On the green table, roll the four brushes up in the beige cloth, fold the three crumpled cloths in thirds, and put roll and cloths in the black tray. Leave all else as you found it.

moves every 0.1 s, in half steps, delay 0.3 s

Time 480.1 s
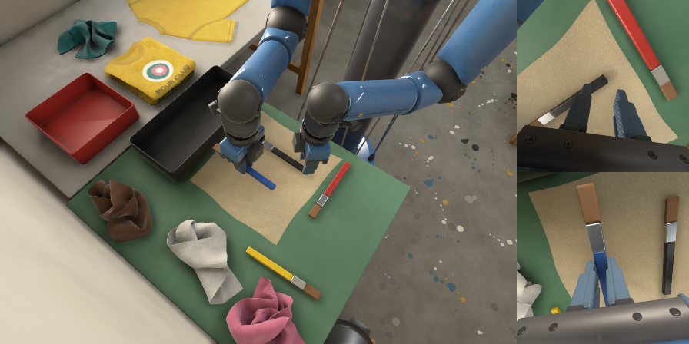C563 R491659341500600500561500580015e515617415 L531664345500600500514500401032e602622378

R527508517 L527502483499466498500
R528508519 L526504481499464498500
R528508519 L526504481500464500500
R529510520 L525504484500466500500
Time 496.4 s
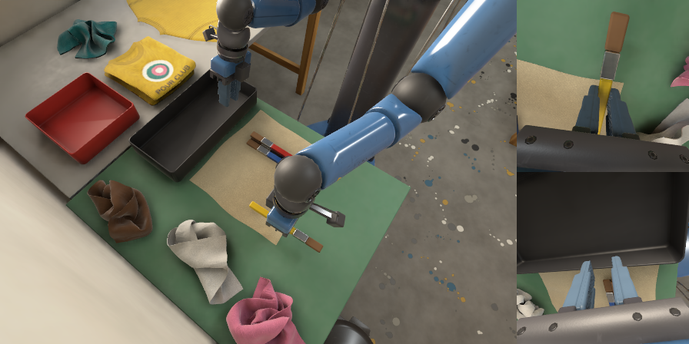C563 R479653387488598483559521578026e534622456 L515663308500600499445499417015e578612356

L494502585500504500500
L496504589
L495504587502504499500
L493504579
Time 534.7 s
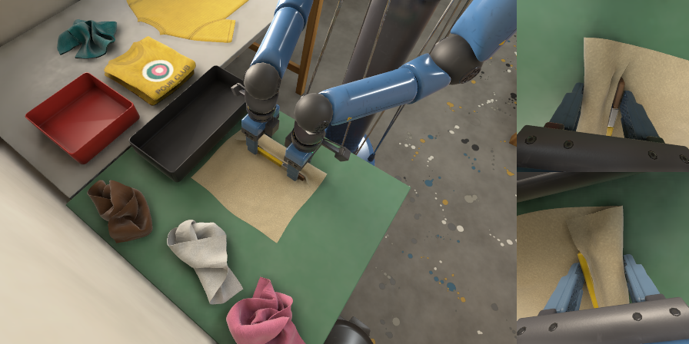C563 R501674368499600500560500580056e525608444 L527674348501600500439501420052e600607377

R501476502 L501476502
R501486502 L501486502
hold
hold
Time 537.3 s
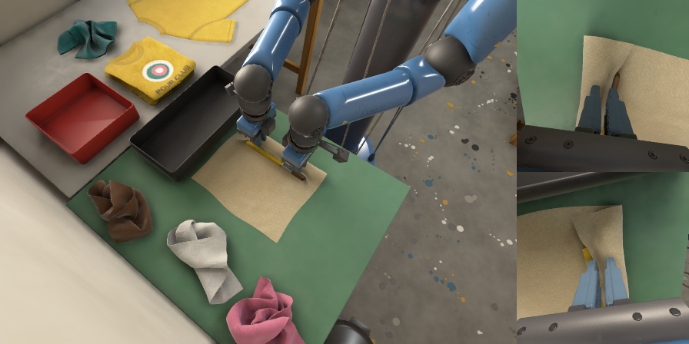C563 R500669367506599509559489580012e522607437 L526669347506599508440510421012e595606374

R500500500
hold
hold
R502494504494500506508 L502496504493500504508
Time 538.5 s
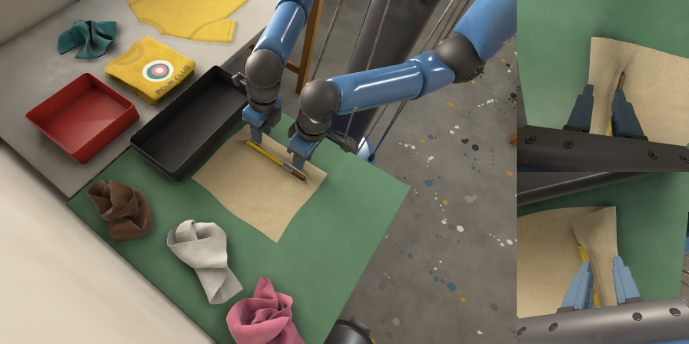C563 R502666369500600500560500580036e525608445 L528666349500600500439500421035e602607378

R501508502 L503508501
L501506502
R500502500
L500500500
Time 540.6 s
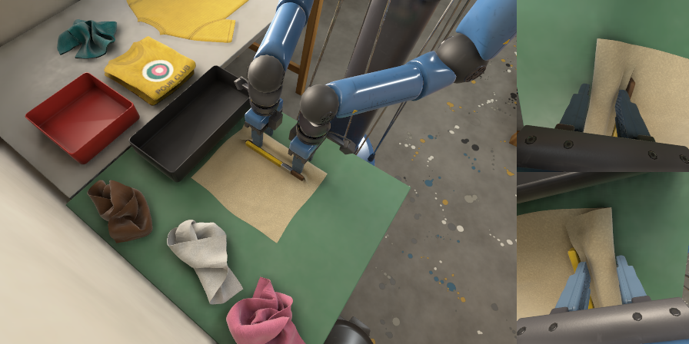C563 R503671370500600500560500580038e526608447 L529671351500600499439499420034e604607379

R499500498500500500496
L500500500500500500496
R500498500500500500496 L500500500
hold
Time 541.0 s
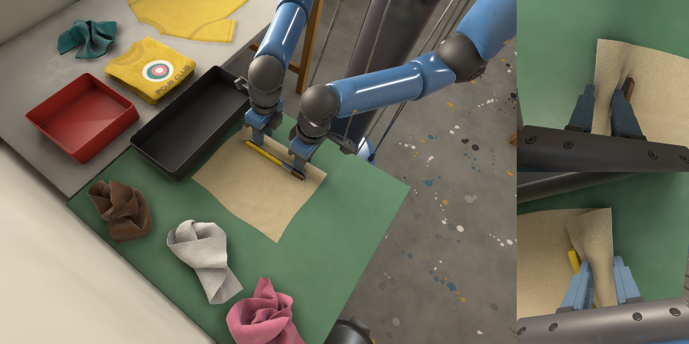C563 R503671370500600500560500580030e526608447 L529671351500600499439499420026e604607379

hold
R500500500500500500496 L500500500500500500496
hold
L500500500500500500496
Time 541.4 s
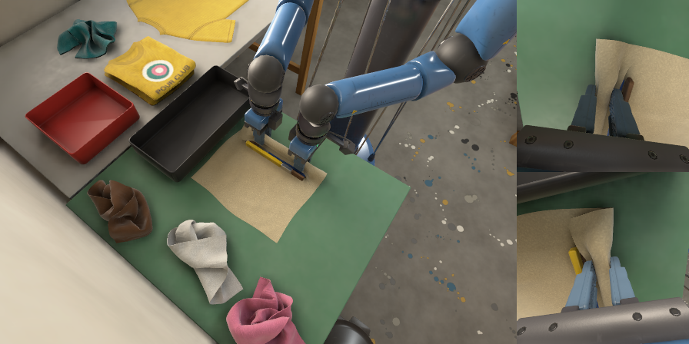C563 R502671370500600500560500580022e526608447 L529671351500600499439499420022e604607379

hold
R500500500500500500496
L499500498
R499500498
hold
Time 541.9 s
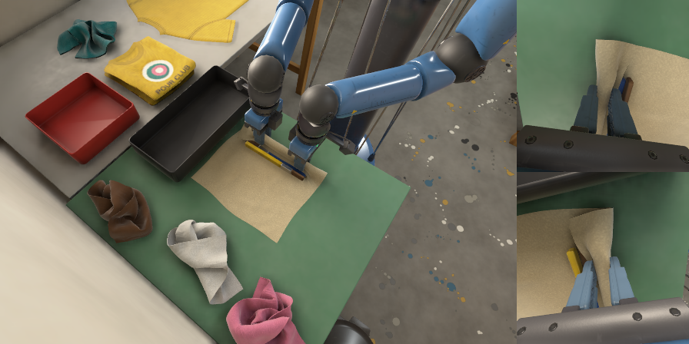C563 R502671370500600500560500580021e526608447 L529671350500600499439500420018e604607379

hold
hold
hold
hold
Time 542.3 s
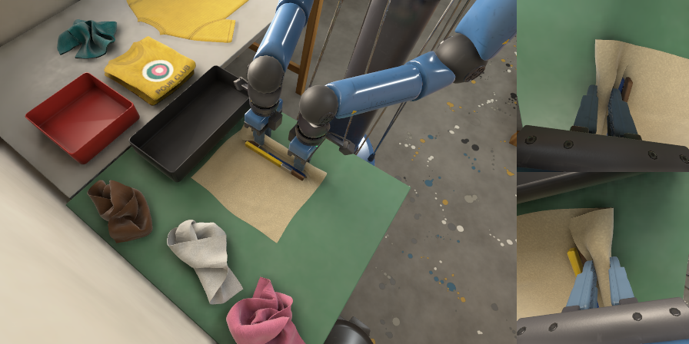C563 R502671370500600500560500580021e526608446 L529671350500600499439500420018e603607379

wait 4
R494490494504500498500 L494490494504500498500
R491482487506500494500 L491480487506500494500
R489484483508500493500 L488482482510500493500
R486488483510500493500 L485488481511500492500
R485492481513500491500 L485490481513500491500
R484494479515500490500 L484492479513500491500
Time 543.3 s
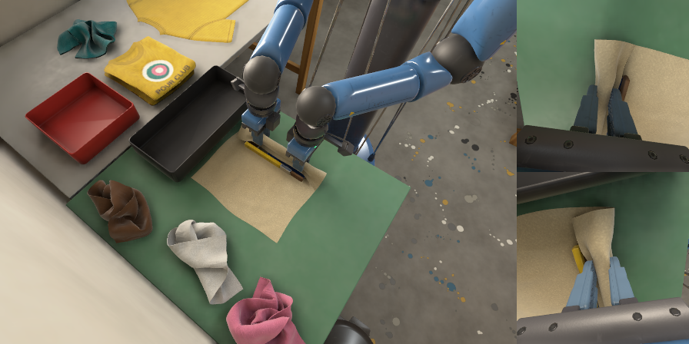C563 R501669368502600503560496580021e525608443 L527669349503600503440504420018e601607377

R484496479515500490500 L485496476515500490500
R483498477515500490500 L483498477515500490500
R482498476515500490500 L483500477515500490500
R482500476515500490500 L483500477517500489500
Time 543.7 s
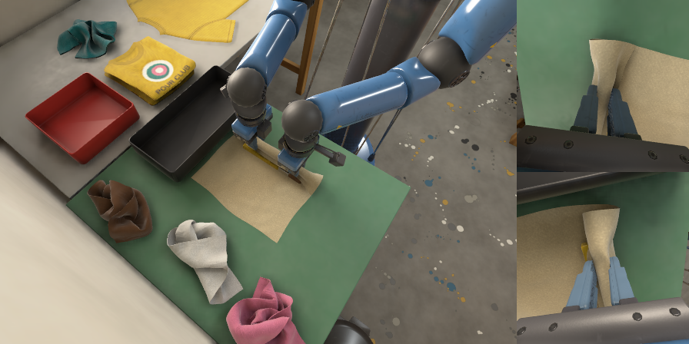C563 R498667364510599513559484579021e521607433 L524667344510599513440516422018e591605372

R485500481513500491500 L487498480515500490500
R490498485510500493500 L490498485510500493500
R493498492505500497500 L493498492504500495500
hold
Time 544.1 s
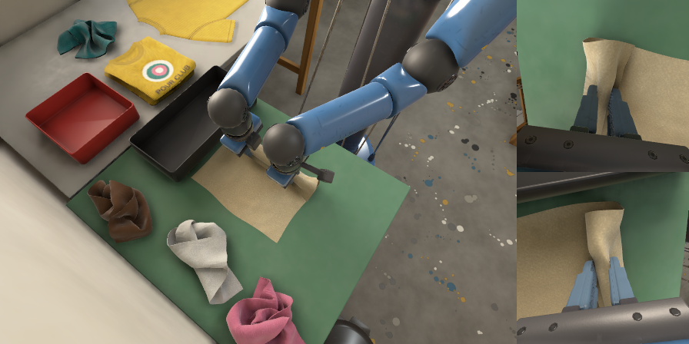C563 R494667359518595524557470576021e515603419 L520667339518595525442530424018e580600364

hold
hold
hold
R500500500
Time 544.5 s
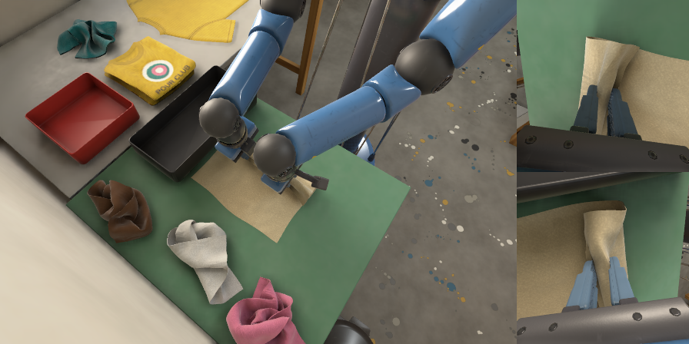C563 R493667357520594528557466575021e512601414 L519667337521594528443535425018e575597360

hold
hold
hold
hold
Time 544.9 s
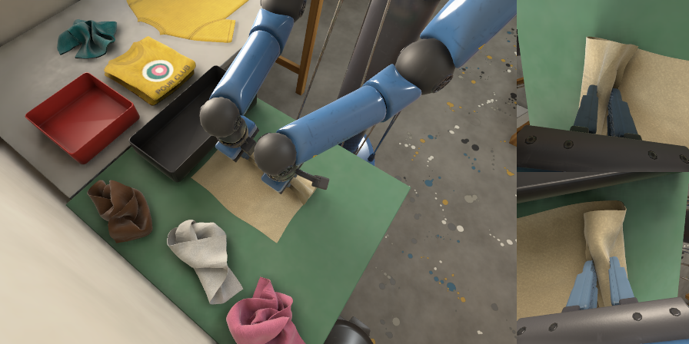C563 R493667357520594528557466575021e512601414 L519667337521594527443534425018e575597360

R499500498502500499500 L499500498502500499500
R497502495504500495500 L497502495505500497500
R496502493506500494500 L496502493507500496500
R493504492506500494500 L494504494506500494500
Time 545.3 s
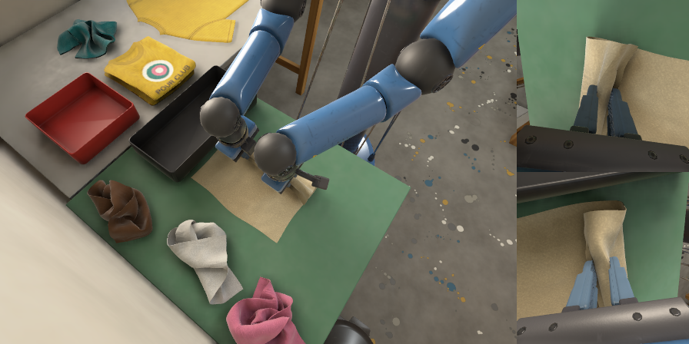C563 R493667357520594528557466575021e512601414 L519667337521594528443535425018e575597360

R494504494507500496500 L494504494506500494500
R497504495507500496500 L497504495507500496500
R498506496504500495500 L498506496507500496500
R499508498504500495500 L499508498504500495500
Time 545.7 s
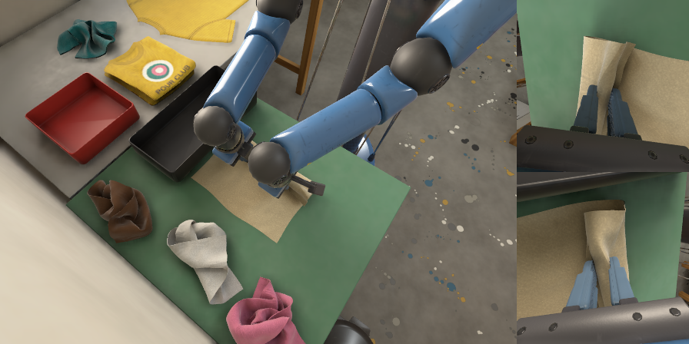C563 R492668356524592532555460573021e510599410 L518668336524592532444540427018e571594357

R499508498505500497500 L499508498504500495500
R500508500505500497500 L500508500505500497500
R500508500504500498500 L500510500504500498500
R500510500504500498500 L500510500504500498500
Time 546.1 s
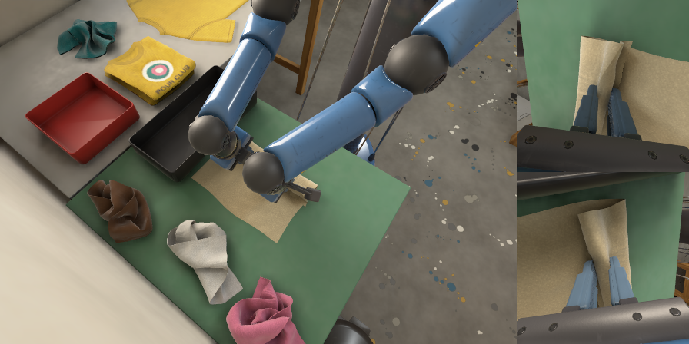C563 R491670355527589536554455571021e507596405 L518670335527589536446545429018e566590354

L503508501
R503496501498500501500 L503498501496500502500
R501496502 L503498501496500502500
hold
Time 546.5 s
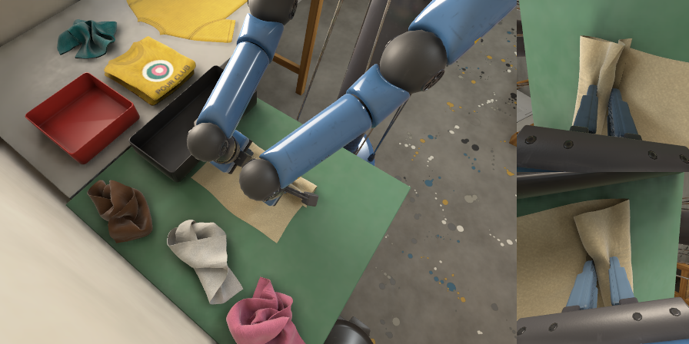C563 R491671355528587539553451570021e505593401 L517671335529587539447549431018e562585350

hold
R500500500
hold
R500500500500500500511 L503500501500500500512
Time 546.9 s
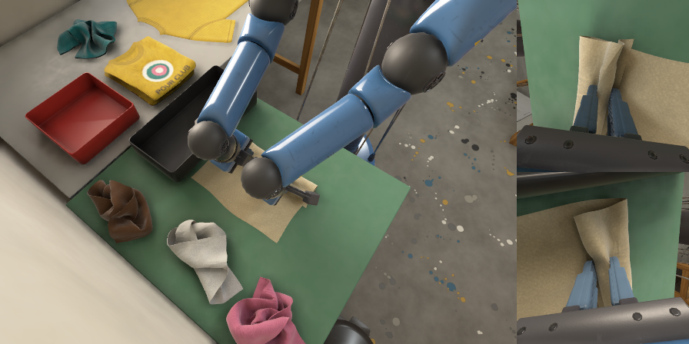C563 R491671355528588538553453570021e506594402 L518671335528588538446547430018e564587352

hold
hold
hold
hold
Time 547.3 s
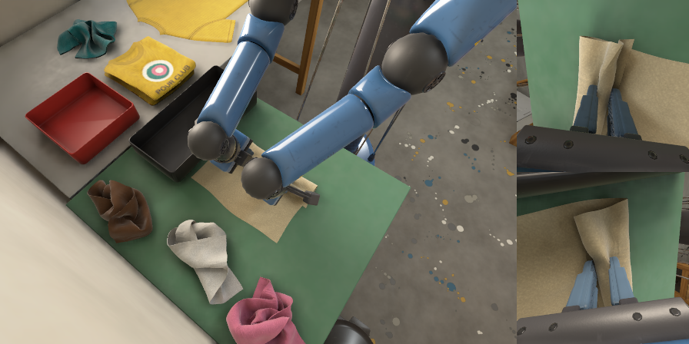C563 R491671355528588538553453570022e506594402 L518671335528588538447547430018e564588352

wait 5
L498498501
hold
hold
hold
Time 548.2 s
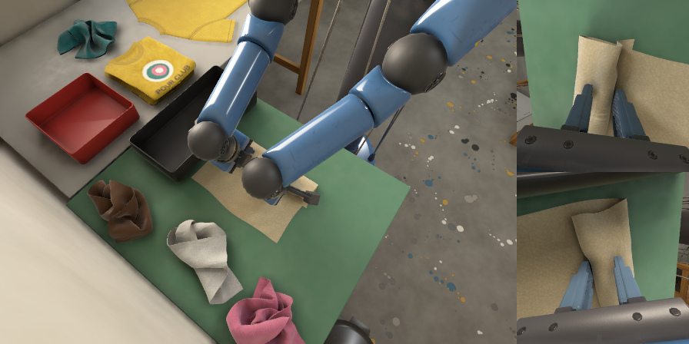C563 R491671355528588538553453570032e506594402 L518671335528588538446547430030e564588352

R497478495492500507503 L494480494491500505505
R494460489483500511511 L492462489483500511514
R498468496478500514500 L496468493479500516500
R502484504477500517525 L501484502477500517522
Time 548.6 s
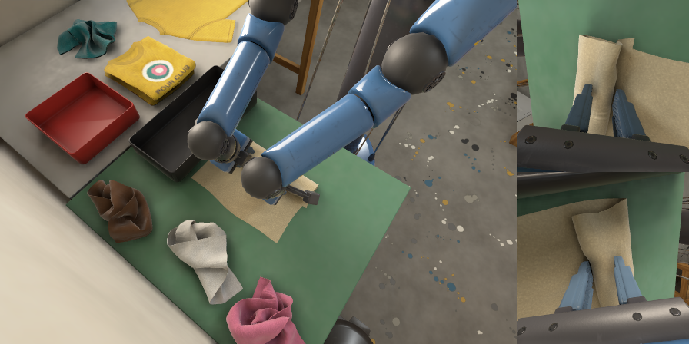C563 R491669354526589536554455571032e507595404 L517669335527589536446545429030e566589353

R505494509477500517500 L505494509477500517500
R506496511477500517523 L506496511477500517516
R508498511476500518500 L507498510476500518500
R511498512477500517515 L508498511476500518515
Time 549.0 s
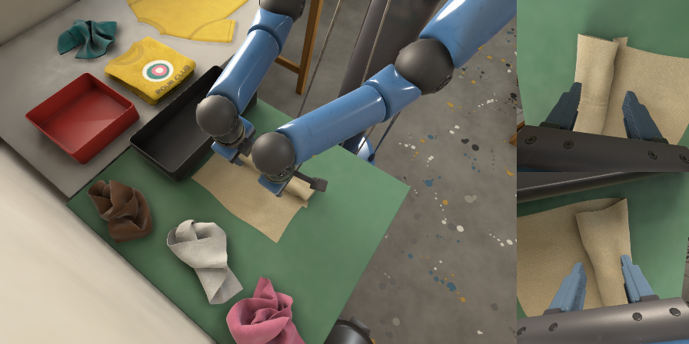C563 R491664354516596522558472577056e511600413 L517665334517596522442528424058e574596359

R510498515479500516500 L511498512479500516500
R509500513481500515509 L509498513483500514507
R508500511485500510500 L508500511485500510500
R507500510490500507500 L507500510488500507500
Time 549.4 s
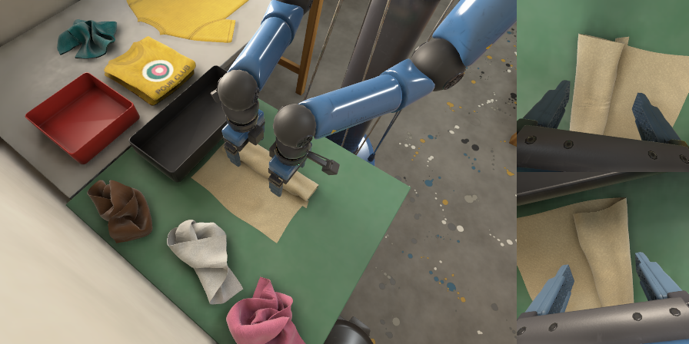C563 R493664357504600505560494580086e518605427 L519664337503600504440506421087e586603369

R503500505495500503500
R501500502498500501500
hold
hold
